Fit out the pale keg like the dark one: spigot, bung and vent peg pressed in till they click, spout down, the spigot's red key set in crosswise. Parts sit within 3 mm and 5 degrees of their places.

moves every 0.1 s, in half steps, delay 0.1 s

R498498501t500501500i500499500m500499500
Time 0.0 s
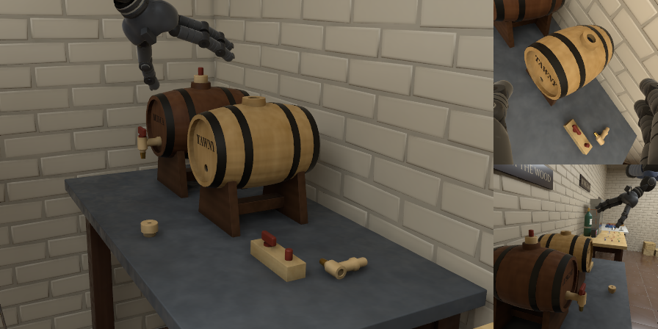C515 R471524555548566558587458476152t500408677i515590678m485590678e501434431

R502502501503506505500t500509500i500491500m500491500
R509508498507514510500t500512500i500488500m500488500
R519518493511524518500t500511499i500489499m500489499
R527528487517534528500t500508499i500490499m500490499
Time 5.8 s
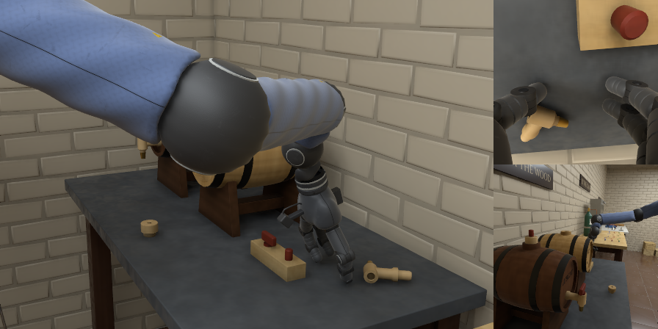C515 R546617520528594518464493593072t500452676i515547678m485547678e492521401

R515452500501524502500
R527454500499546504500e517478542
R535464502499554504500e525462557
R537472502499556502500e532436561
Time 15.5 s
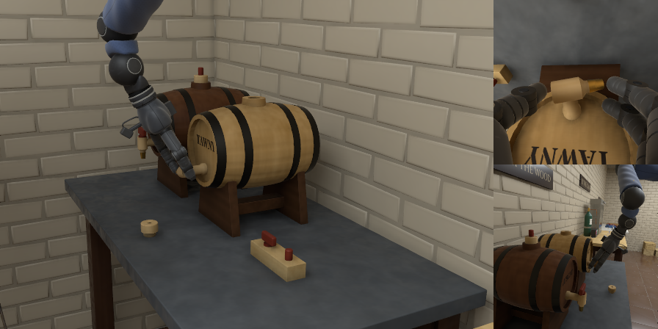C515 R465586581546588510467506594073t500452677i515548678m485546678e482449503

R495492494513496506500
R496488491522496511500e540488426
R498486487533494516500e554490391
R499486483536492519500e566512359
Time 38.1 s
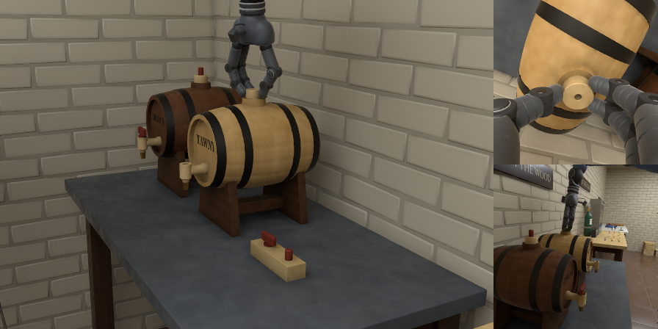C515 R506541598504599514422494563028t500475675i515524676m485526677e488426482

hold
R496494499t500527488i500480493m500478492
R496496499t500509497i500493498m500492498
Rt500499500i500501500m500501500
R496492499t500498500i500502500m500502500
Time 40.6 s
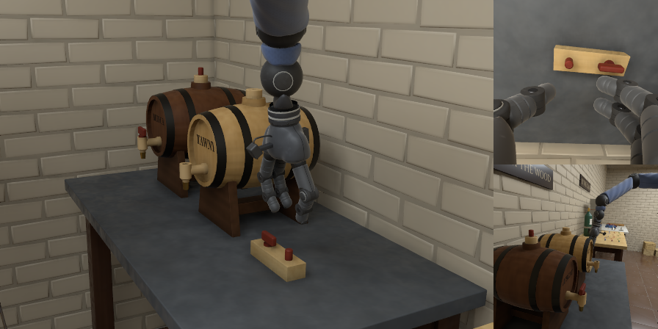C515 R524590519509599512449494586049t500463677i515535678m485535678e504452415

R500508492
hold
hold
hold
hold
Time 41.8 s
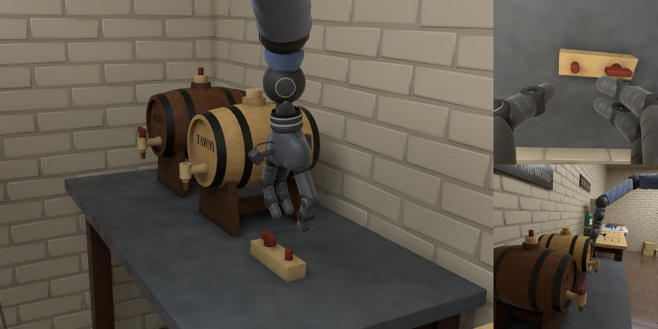C515 R525591518510599511450495586049t500463677i515535678m485535678e504453415

R494548498t500515496i500489498m500489498
R494554498t500505500i500496500m500495500
R496550499i500496501
R498540499t500500502i500497501m500497501
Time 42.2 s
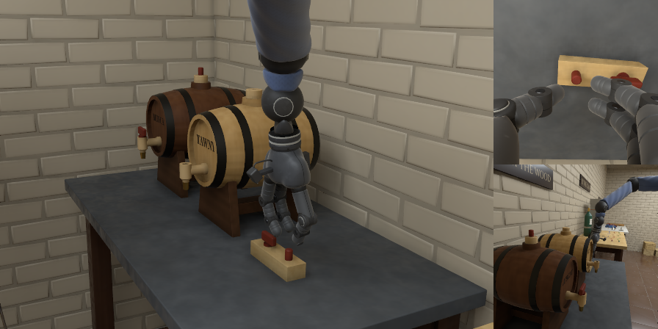C515 R524601517509599511450495586028t500475675i515526677m485526677e504459416

R498528499t500508498i500494499m500494499
R496520501t500521492i500484495m500484495
R498508501t500499500i500499500m500500501
Ri500504502m500504502
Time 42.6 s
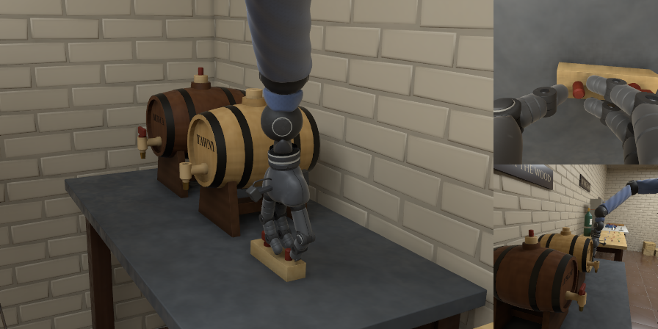C515 R524609517509599511450495586013t500483674i515519676m485519676e505465417

Rt500488505i500508503m500508503
Rt500495502i500503501m500503501
Rt500503500i500496500m500495500
Rt500506500i500495500
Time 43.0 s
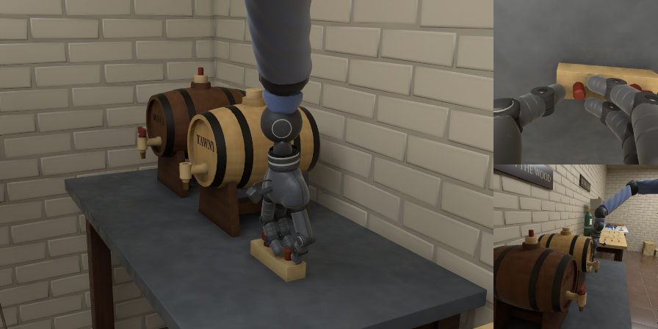C515 R524609517509599511450495586025t500475677i515523678m485523679e505465417

R499496502i500495500m500494500
Rt500505500i500495500m500494500
R499498502t500506500i500495500m500494500
Rt500506500i500495500m500494500
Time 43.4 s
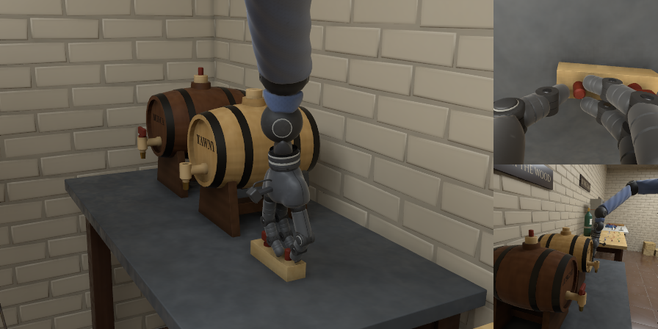C515 R524609517510599511450495586011t500482677i515517678m485515679e505465417

Rt500505500i500495500m500494500e503500505
Rt500500499i500499500m500494500
Rt500503498i500497498m500497498
Rt500507497i500495498m500496497
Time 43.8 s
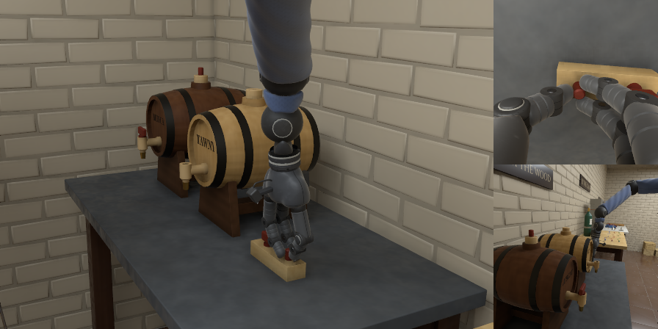C515 R524609517510599511450495586005t500485677i515514679m485511679e505464418

Rt500509497i500495498m500496497
Rt500507498i500496499m500497499
R498494501m500496499
R498480501i500495498m500496498
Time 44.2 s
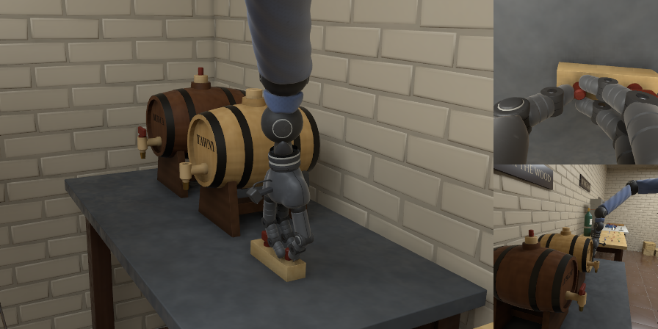C515 R524609517509599511450495586002t500487676i515513678m485511678e505464417

R499462504m500495498
R496448513500498500500
R490438526501496498500t500506497e499460512
R485424546501494496500
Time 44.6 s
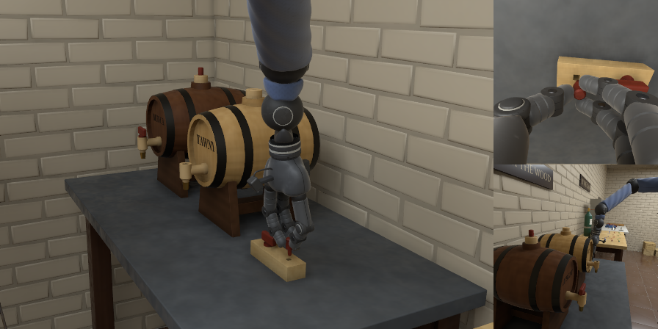C515 R524602518510599512449495586002t500487677i515513678m485511678e505460417

R484412564502492494500t500507497
R481404574502490492500e496446543
R480402575502490492500i500494498m500495498e494442542
R480402575504490495500e492444543
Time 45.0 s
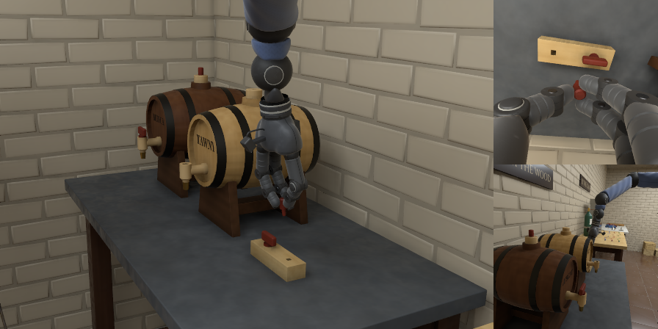C515 R521584531513598514444496583002t500487676i515513678m485511678e504448424

R480402575504490495500e489444545
R481400574502490492500e487446544
R480402575502490492500e485444544
R480402577504492493500t500508497m500494498e483446545
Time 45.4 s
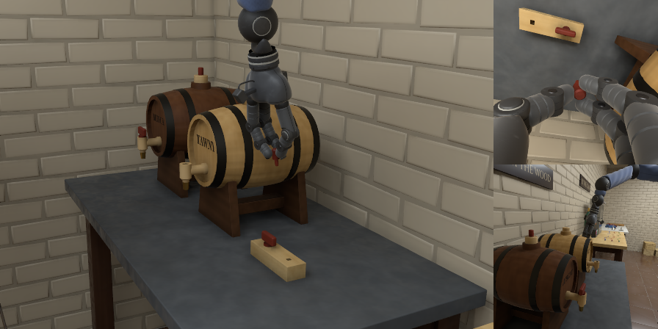C515 R517562547517597518438497578002t500487676i515513678m485511678e501434434

R482400576504492493500e481448544
R480402575502490492500e480452546
R480404577502490494500e477450550
R478416585501490498500e476458562
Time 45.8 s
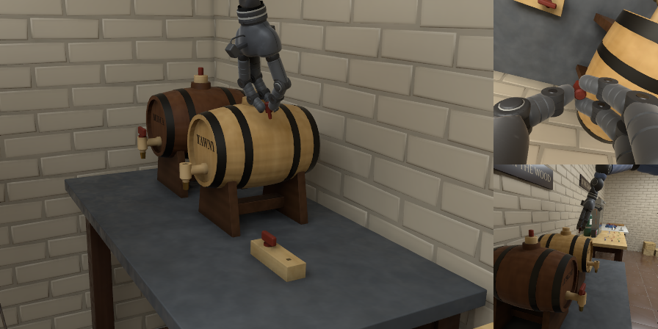C515 R513540564521595521432499573002t500488676i515513678m485510678e496421444

R477430593498488501500e473470578
R477456600493488508500e473488594
R480482596490488514500e474506605
R482500582490490514500e476518599
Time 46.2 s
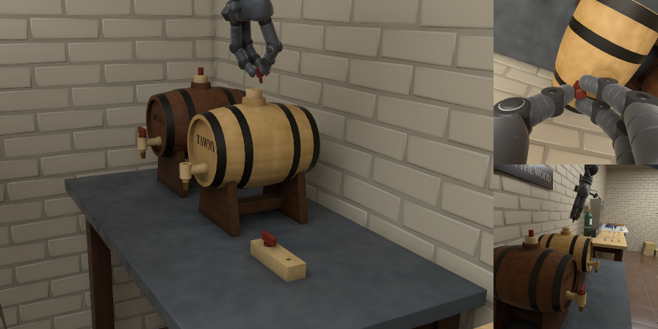C515 R508525587515597520425498566002t500488676i515513678m485510678e488414468

R486508563492494512500e480524584
R488508540493496510500e484520562
R493504525496496505500e488512542
R495500511499498502500
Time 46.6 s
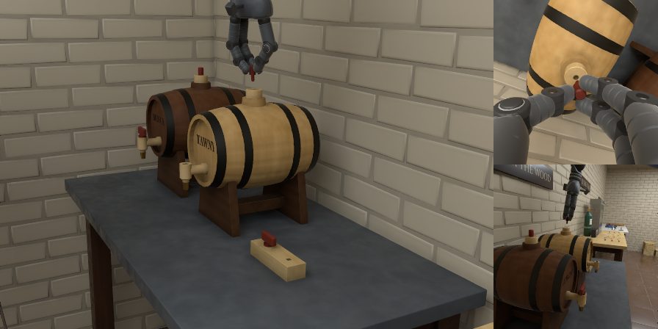C515 R506527599506599514423495563001t500488676i515513678m485510678e485417480

R498498501
hold
hold
hold
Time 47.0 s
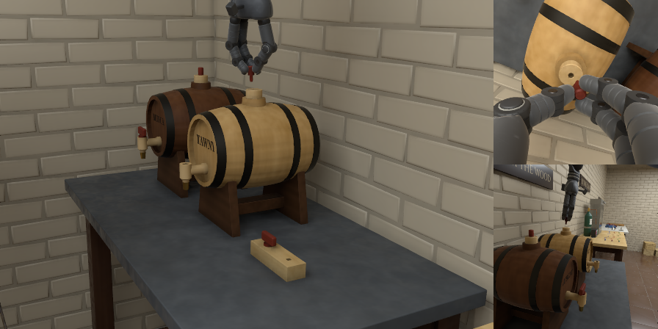C515 R505527600505599514422495563001t500488676i515513678m485510678e484417483

hold
R499498498
hold
hold
hold
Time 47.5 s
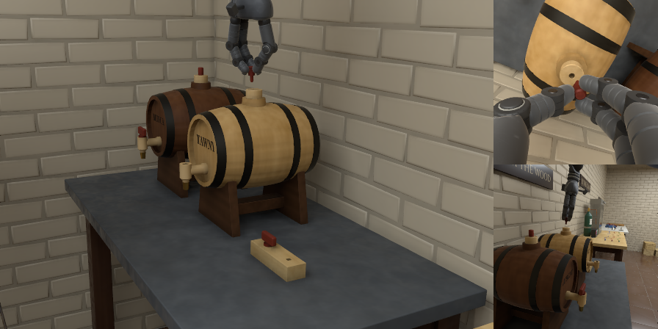C515 R505527600505599514422495563001t500488676i515513678m485510678e484417482

R504508495499500504500
R509518490500500508500
R509520492500500506500
R503516497
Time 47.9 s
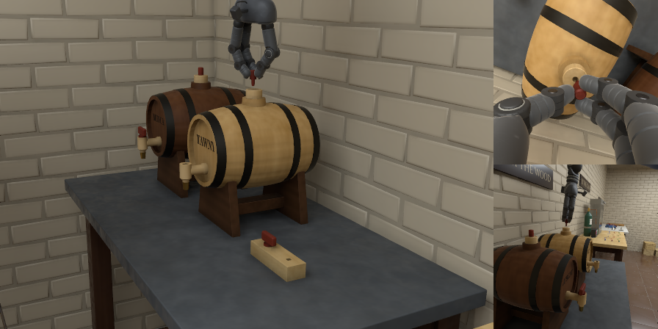C515 R507530598501599514422492563001t500488676i515513678m485510678e485419482

R498512499
R496508501
hold
hold
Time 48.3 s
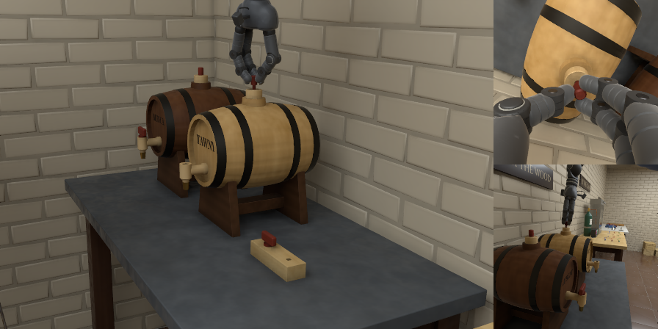C515 R507533598501599514422492563001t500488676i515513678m485510678e486422481

hold
R498506499t500511495i500490496m500492496
R498510499t500513494i500489496m500490496
R498510499t500513494m500490496
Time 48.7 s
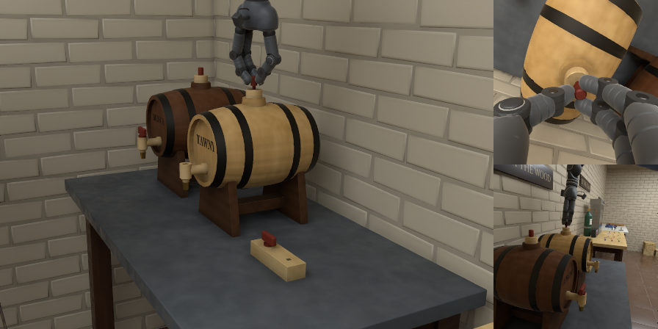C515 R507534598501599514422492563000t500489676i515513678m485509677e486422481

R498508501
hold
hold
R498502501m500494497
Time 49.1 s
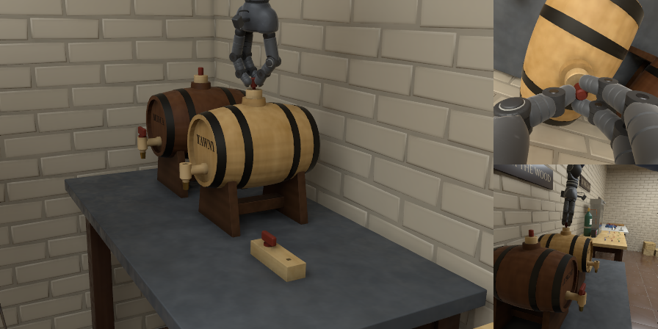C515 R507534598501599514422492563000t500490675i515513678m485506676e487423481

R498500501t500506497i500494497m500500499
R498498501t500494500i500503499m500510501
R498494501t500487501i500509500m500517502
R498482501500500500500t500485502i500509501m500517502
R496466501t500490502i500509501m500516502
R491460504t500496500i500504500m500506500
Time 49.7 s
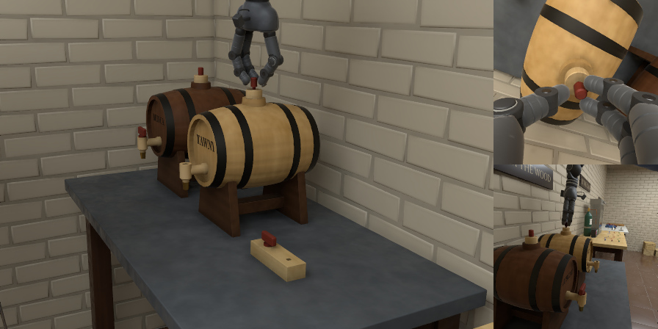C515 R507533598500599514422492562019t500478676i515521678m485519678e486422482

R485464508i500501500m500501500
R475478516i500499500m500498500
R469494522
R476508518
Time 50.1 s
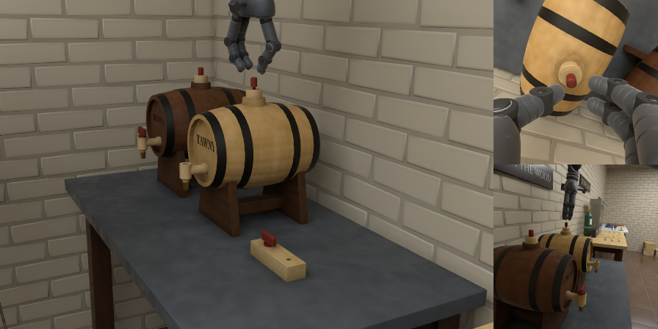C515 R504526600500599514422492562027t500475676i515524678m485525678e484418483

R487514509e499510512
R494514500e500508506
R499510498
R501510498t500500501
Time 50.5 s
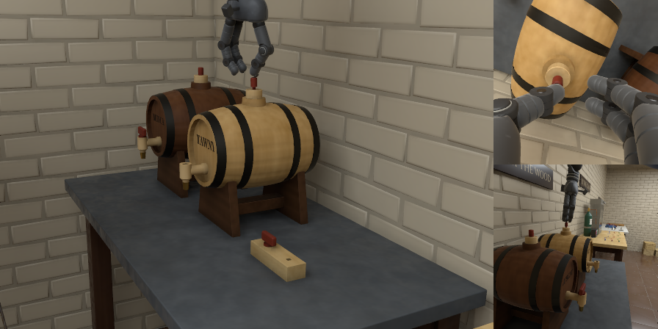C515 R501529603500599514422492563026t500475676i515524678m485524678e484419485

R501512498
R500516500t500498502
R500520500
R499522502t500495503
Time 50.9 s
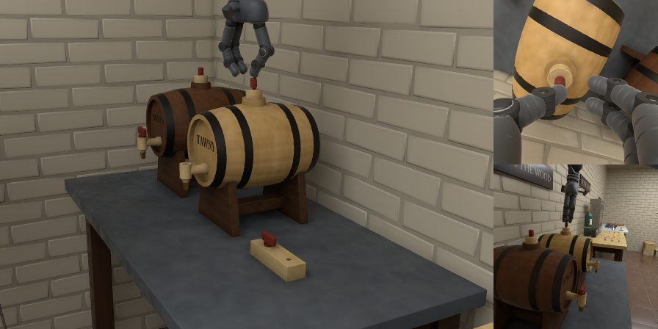C515 R502529602501599513422492563023t500479675i515524678m485524678e484420485

R499524502t500494503
R498524501t500493503
R496528501t500492504
Rt500490504
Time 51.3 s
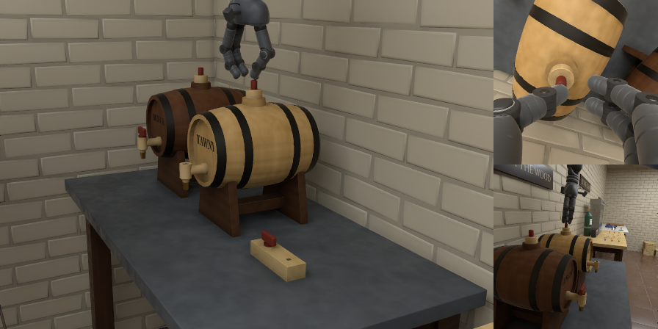C515 R502531602502599513422493563021t500480675i515524678m485524678e484421486

Rt500489505
R493528502t500488505
Rt500487505
R493526502t500481505i500504500m500504500
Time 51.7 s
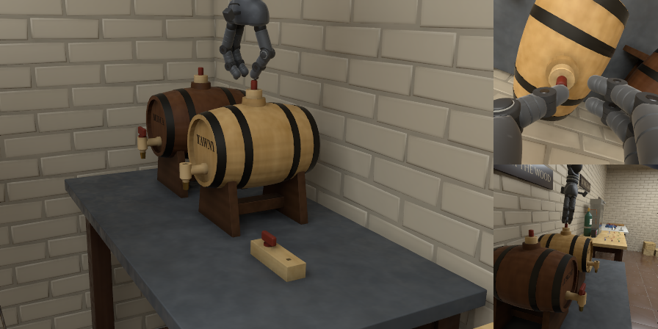C515 R503531602502599513422494563021t500480674i515524678m485524678e483421486

R491516502t500470505i500512500m500512500
R489502501t500461503i500517500m500517500
R495486496t500461502
R501474488504502501500
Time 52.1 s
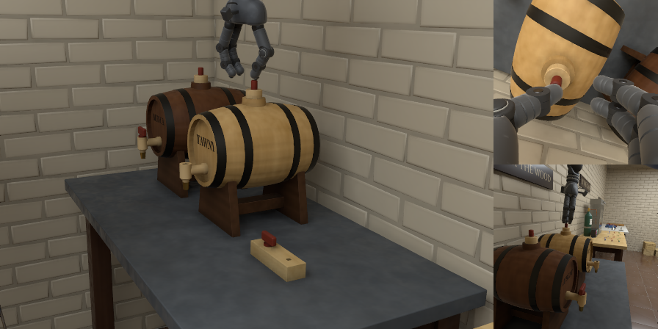C515 R501530603502599513422493562047t500464677i515534678m485534678e483420487

R504472457507508496500t500505499
R508490423510514488500t500516500e534484404
R513512396511518482500t500516500
R515526384514520481500
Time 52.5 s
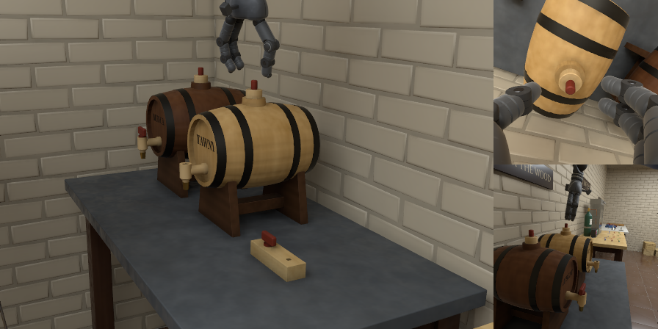C515 R503527594507598517426494567070t500448677i515541678m485541678e487417474

R516546386513522485500t500504499
R517562397510522486500e530532404
R515580411505522489500e524538430
R509590426504522493500e523552448
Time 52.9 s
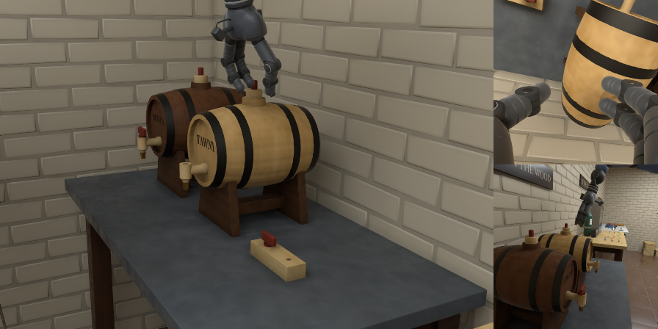C515 R508539567525594524439496579062t500457676i515541678m485541678e497423444

R508600436503520497500e523566465
R510604438501520498500e522570469
R510606438501520496500e520570468
R509602440503520497500e517572471
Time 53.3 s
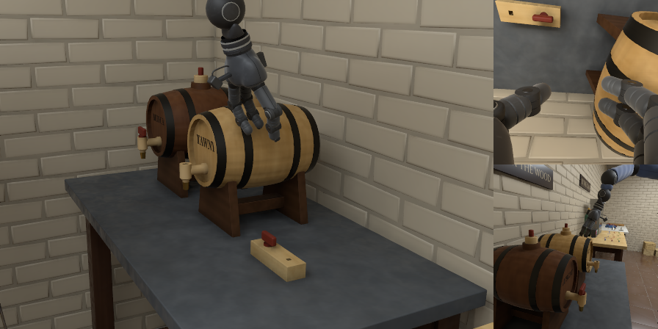C515 R511559553530593522450496587062t500457676i515541678m485541678e501433438

R507594446503518497500e514570475
R506586452501516498500e511566476
R505570462501514498500e508556479
R504554470501512498500e505540483
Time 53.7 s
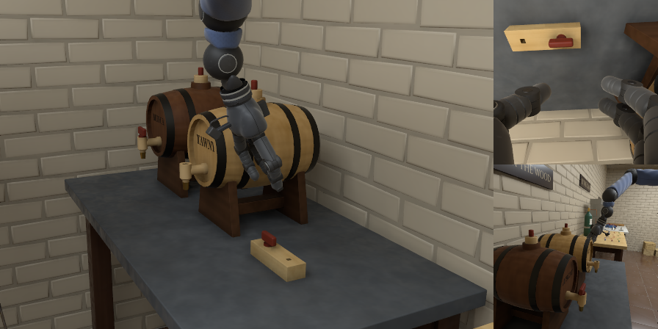C515 R513581541534592519463495593062t500457676i515541678m485541678e504448433

R502536478501508498500
R499520487501504498500
R497510495
R498502499
